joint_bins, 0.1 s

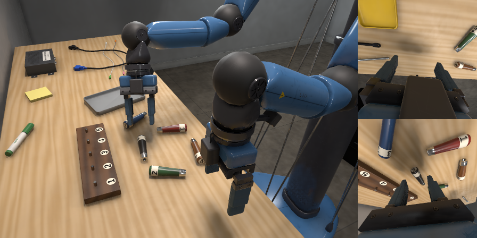R joints -16 33 63 21 -85 -55, 627 25 72, 8 40 -91, -95 30 5, 49. L joints 15 19 95 0 -115 -15, 525 331 103, 0 0 -100, 0 -100 0, 94. Torso joints 754. Camera 709 634 490, -25 -79 -56, -96 30 1

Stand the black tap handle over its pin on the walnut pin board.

126 132 118 131 133 112 132 128 128 128 128 128 128 255 128
